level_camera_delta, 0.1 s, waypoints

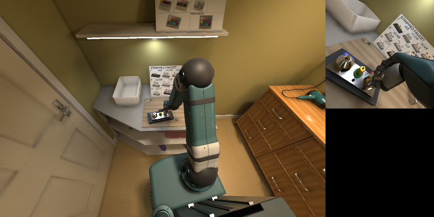R 29 719 552, -4 100 1, -16 -1 99, 17, tips 15 28 125, 24 58 126, 6 61 126. Base. Head -12 52. Camera 821, 0 78 62, 100 0 0

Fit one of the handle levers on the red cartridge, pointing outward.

R500500500501501500517t500493499i500512500m500509499 B500500500
